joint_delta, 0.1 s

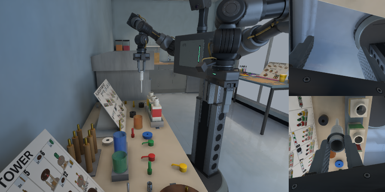R joints 130 31 -113 136 -66 22 -69, 390 -209 338, 1 -1 -100, -99 15 -2, 26. L joints 135 64 -132 117 -81 16 -62, 417 461 299, 0 0 -100, -33 -94 0, 78. Torso joints 805. Base. Camera 870 804 486, -42 -86 -29, -89 45 -1

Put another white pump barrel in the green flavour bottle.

R500413552512536517617494 L500500500500500501500500 B500500500
